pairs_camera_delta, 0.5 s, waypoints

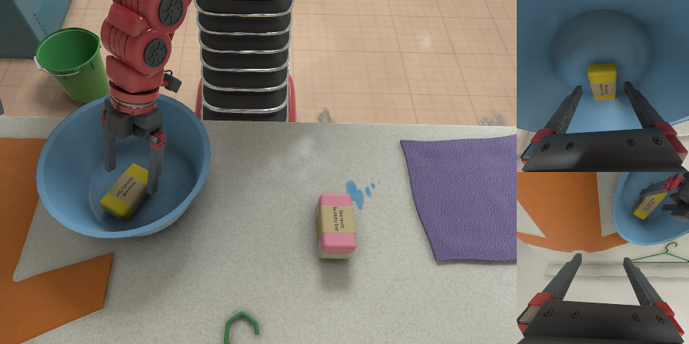R -364 -86 453, -9 85 52, 99 14 -6, 80. L -219 5 643, -23 78 59, 88 43 -22, 80. Camera 1497, 2 -49 -87

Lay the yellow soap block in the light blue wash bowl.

R: position x=+0 y=+0 z=+0 rotation rx=+0.1 ry=-0.2 rz=+0.0 | L: position x=+12 y=-68 z=-81 rotation rx=+0.2 ry=-0.3 rz=+0.0
